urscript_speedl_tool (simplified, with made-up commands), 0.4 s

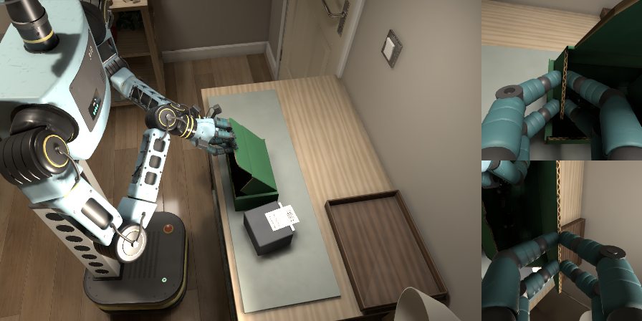R -11 831 652, 79 59 14, 58 -81 10, 0, tips 19 -10 130, 19 5 130, -19 5 130, -19 -10 131. L 5 947 765, 87 49 5, 13 -13 -98, 0, tips 19 7 131, 19 -6 130, -19 -8 130, -19 5 131. Base. Camera 1086, 1 82 58, 100 -2 0

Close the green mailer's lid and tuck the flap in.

right: speedl(in_tool([0.001, -0.008, -0.005, -0.03, -0.02, 0.01]), a=5)
right: rq_move(255)
right: set_thumb([0.000, 0.004, -0.001])
right: set_index([0.000, -0.006, -0.007])
right: set_middle([0.000, -0.007, -0.005])
right: set_ring([0.000, 0.005, -0.006])
left: speedl(in_tool([0.000, 0.001, -0.002, 0.00, 0.00, 0.00]), a=5)
left: rq_move(255)
left: set_thumb([0.000, 0.017, 0.010])
left: set_index([0.000, -0.023, 0.013])
left: set_middle([0.000, -0.023, 0.014])
left: set_ring([0.000, 0.023, 0.014])
set_base([0.000, 0.000, 0.000])
